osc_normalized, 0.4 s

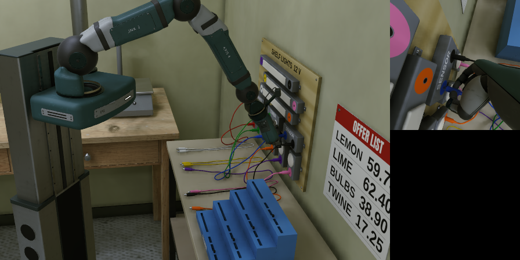R 572 433 194, 18 82 -54, 41 -57 -71, 0, tips 17 35 107, 19 56 108, 7 45 64. Base. Camera 879 -1002 854, -37 83 -41, 91 41 2

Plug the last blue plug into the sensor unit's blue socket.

[0.027, 0.026, 0.004, 0.000, 0.000, 0.000, 1.00, 0.000, 0.000, 0.000, 0.000, 0.000, 0.000, 0.000, 0.000, -0.008, 0.000, 0.000, 0.000]
